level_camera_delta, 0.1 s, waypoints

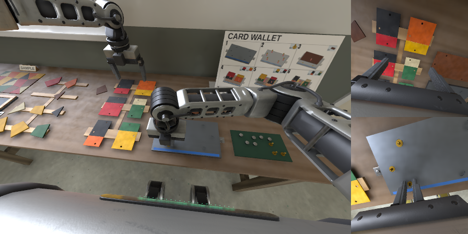R -25 406 179, 0 100 0, 99 0 -11, 15. L -192 310 439, 0 100 0, 99 0 -11, 106. Base. Head 5 54. Camera 434, 0 81 59, 100 0 0

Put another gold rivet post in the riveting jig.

R501492500500500500500 L500500499500501500500 B501500500 E495497
